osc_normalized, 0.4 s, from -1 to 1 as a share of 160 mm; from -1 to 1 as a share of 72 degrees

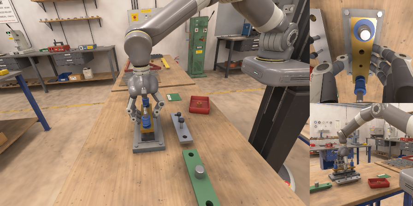R 686 315 938, 0 0 -100, 99 14 0, 44, tips 0 -34 175, 30 32 178, 0 33 178, -30 33 178. Camera 591 803 1261, 10 -87 -48, -99 -8 -7

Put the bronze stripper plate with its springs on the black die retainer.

[0.001, 0.000, -0.121, 0.000, 0.000, 0.000, 0.62, 0.000, -0.097, 0.042, 0.000, 0.052, 0.018, 0.000, 0.056, 0.016, 0.000, 0.052, 0.019]
